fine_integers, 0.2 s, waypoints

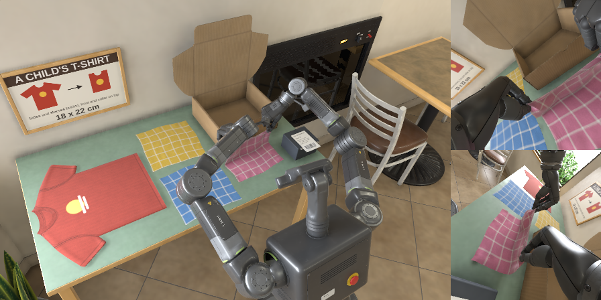R 643 -218 123, 5 0 -100, 10 99 0, 0, tips 15 42 126, 16 54 126, 6 45 63, -10 43 56, -22 41 51. L 642 -21 124, 5 0 -100, -100 1 -5, 0, tips 13 -42 124, 21 -51 126, 5 -49 126, -12 -47 122, -27 -49 109. Base. Camera -236 574 1157, 59 -38 -71, -51 -86 4
64258,-21841,12300,1557,30847,-26,0,1474,4154,12581,1619,5367,12619,603,4454,6323,-974,4261,5573,-2169,4141,5077,64230,-2141,12363,-21807,22090,-600,0,1273,-4205,12409,2095,-5071,12575,515,-4877,12580,-1247,-4716,12178,-2713,-4890,10945,0,0,0

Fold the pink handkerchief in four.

62733,-21836,11592,1522,30308,18,0,1782,6726,11594,2134,2844,11543,604,4456,6313,-985,4282,5550,-2132,4142,5072,62477,-2145,11730,-21548,21836,-1158,0,1847,-7014,11026,1957,-3269,11806,507,-4041,12145,-1247,-4709,12179,-2721,-4969,10942,2,-4,0
